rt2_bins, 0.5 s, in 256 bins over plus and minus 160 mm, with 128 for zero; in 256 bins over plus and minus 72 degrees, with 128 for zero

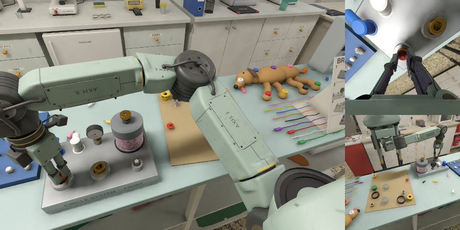R 511 451 97, 0 0 -100, -64 -77 0, 21. Base. Camera 192 255 558, 68 -24 -69, -28 -96 5

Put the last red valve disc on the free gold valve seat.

0 116 94 150 128 128 128 211 128 128 128
